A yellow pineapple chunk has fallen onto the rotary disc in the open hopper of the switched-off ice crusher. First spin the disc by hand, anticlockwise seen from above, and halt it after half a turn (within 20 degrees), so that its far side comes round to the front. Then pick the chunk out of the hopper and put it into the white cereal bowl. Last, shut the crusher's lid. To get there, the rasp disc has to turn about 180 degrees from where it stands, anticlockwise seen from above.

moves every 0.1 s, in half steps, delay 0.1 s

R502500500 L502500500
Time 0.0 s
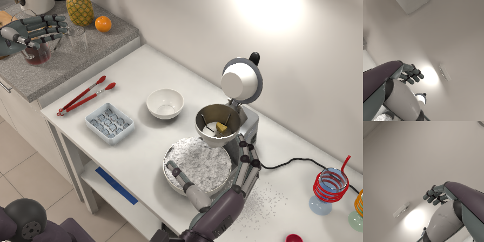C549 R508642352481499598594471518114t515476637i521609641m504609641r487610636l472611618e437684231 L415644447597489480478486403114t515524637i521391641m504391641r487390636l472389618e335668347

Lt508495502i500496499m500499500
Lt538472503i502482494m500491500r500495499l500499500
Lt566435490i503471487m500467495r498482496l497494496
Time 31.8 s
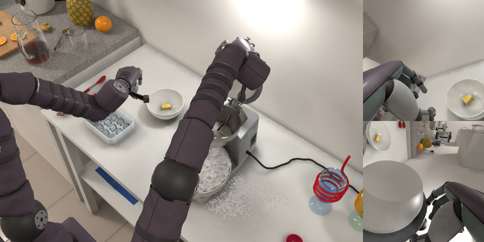C549 R552696485559551562427500568028t515511639i515572640m507535580r491532570l478531562e493671356 L457742499507591542484542411018t515482639i515434641m507465580r491467570l477468562e380656408

Ri500495500
Rt500501500i500495500
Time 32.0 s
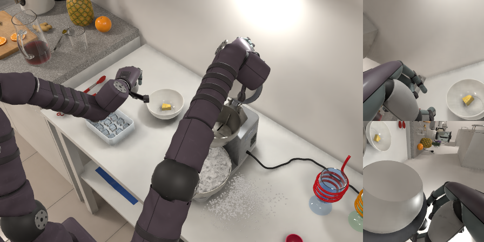C549 R552696485559551562427500568024t515513639i515569640m507535580r491532570l478531562e493671356 L457742499507591542484542411018t515482639i515434641m507465580r491467570l477468562e380656408

Rt500502500i500495500
Rt500504500i500495500
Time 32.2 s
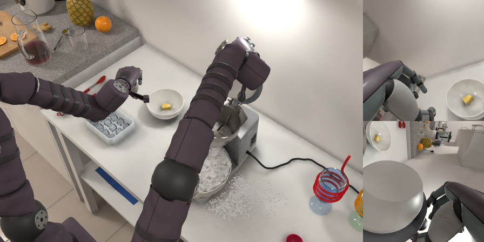C549 R552696485559551562427500568022t515513639i515566640m507535580r491532570l478531562e493671356 L457742499507591542484542411018t515482639i515434641m507465580r491467570l477468562e380656408

Rt500504500i500495500
Rt500504500i500495500
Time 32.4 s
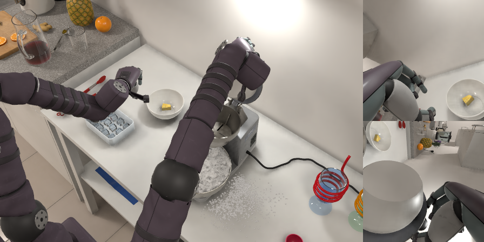C549 R552696485559551562427500568018t515515639i515563641m507535580r491532570l478531562e493671356 L457742499507591542484542411018t515482639i515434641m507465580r491467570l477468562e380656408

Rt500504500i500495500
Ri500496499
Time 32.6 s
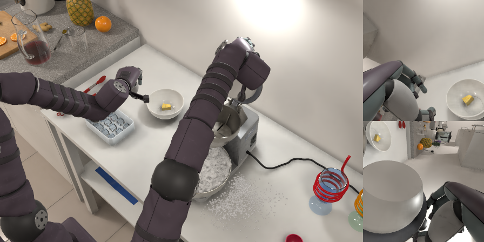C549 R552696485559551563427500568016t515517640i515561641m507535580r491532570l478531562e493671356 L457742499507591542484542411018t515482639i515434641m507465580r491467570l477468562e380656408

Rt500511498i501490496m500500497r500500497l500501498
Rt501518497i502483493m500500496r500500496l500500497
Rt501520496i502481492m500500496l500501497
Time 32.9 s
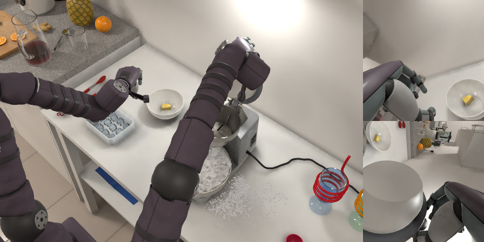C549 R552696485559551562427500569014t515518639i515560640m507535578r491532567l478532561e493671356 L457742499507591542484542411018t515482639i515434641m507465580r491467570l477468562e380656408

Rt501521495i502480492m500500496r500501496l500501497
Rm500500496l500501497
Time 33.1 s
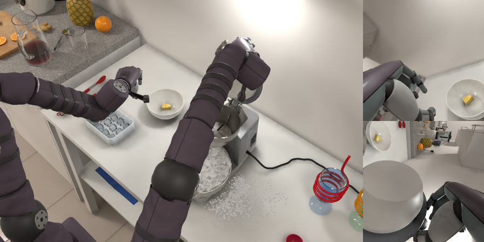C549 R552696485559552562427500569013t515519639i514560640m507535575r491533565l478532559e493671356 L457742499507591542484542411018t515482639i515434641m507465580r491467570l477468562e380656408

R498496493m500500496r500501497l500501497
R484486481497500503500t502520496m500500496r500501497l500501497
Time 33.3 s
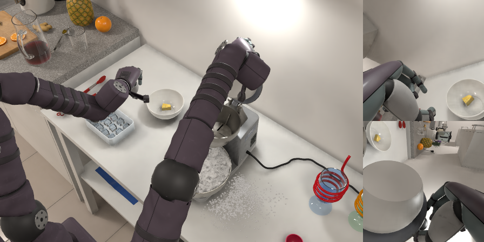C549 R552696485559552562427500569013t515519639i514560640m507535573r491533563l478533557e493671356 L457742499507591542484542411018t515482639i515434641m507465580r491467570l477468562e380656408

R468476465495500505500
R447468443492500508500i504480492m500500496r500501497l500501497e464448456
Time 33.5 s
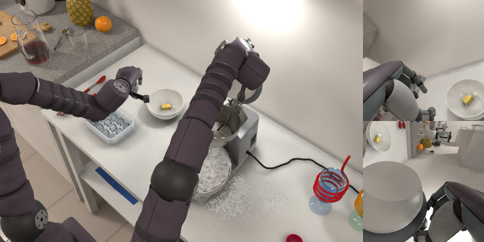C549 R551695483558553562427500569013t515519639i514559640m507535570r491534561l478534555e492669354 L457743499507591541484542411018t515482639i515434641m507465580r491467570l477468562e380656408

R431466424489500512500e454436437
R418476411486500515500m500501497r500501497l500501498e451432425
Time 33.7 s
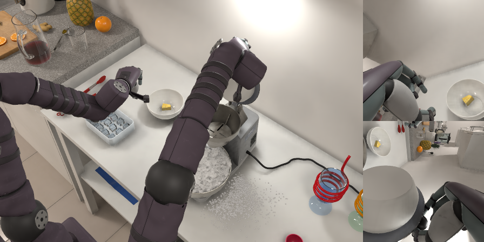C549 R546692478557555561427500569013t515519639i515559640m507535568r491535560l477534554e489664350 L457742499507591541484542411018t515482639i515434641m507465580r491467570l477468562e380656408

R413490405484500514500e454434416
R411508405483500516500e456440414
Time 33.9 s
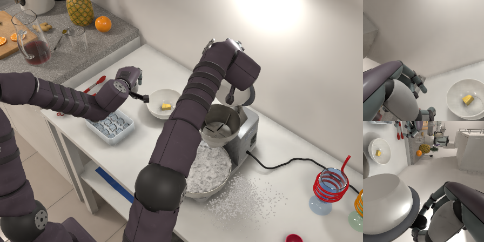C549 R539691470555560558427500569014t515519639i515559640m507536567r491535558l477535553e485658343 L457742499507591541484542411018t515482639i515434641m507465580r491467570l477468562e380656408

R413524405483500516500m500502499r500501499l499501499e460448415
R416542408483500516500
